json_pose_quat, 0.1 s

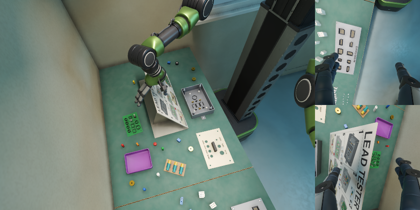R 625 89 255, 28 12 -95, 94 15 30, 126, tips 0 -74 146, 12 73 147, -12 73 147. L 312 718 228, 0 0 -100, -100 0 0, 126, tips 0 75 145, 12 -74 147, -12 -74 147. Base. Camera 717 541 926, -12 -51 -85, -92 38 -9
{"right": {"position": [0.625, 0.089, 0.255], "rotation": [0.072, 0.637, 0.755, 0.137], "gripper": 0.126, "thumb": [0.000, -0.074, 0.146], "index": [0.012, 0.073, 0.147], "middle": [-0.012, 0.073, 0.147]}, "left": {"position": [0.312, 0.718, 0.228], "rotation": [0.001, 0.707, -0.707, 0.000], "gripper": 0.126, "thumb": [0.000, 0.075, 0.145], "index": [0.012, -0.074, 0.147], "middle": [-0.012, -0.074, 0.147]}, "base": [0.000, 0.000, 0.000]}

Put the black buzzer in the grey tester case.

{"right": {"position": [0.607, 0.119, 0.284], "rotation": [0.139, 0.494, 0.824, 0.239], "gripper": 0.107, "thumb": [0.000, -0.062, 0.146], "index": [0.012, 0.061, 0.147], "middle": [-0.012, 0.061, 0.147]}, "left": {"rotation": [0.000, 0.707, -0.707, 0.000]}}
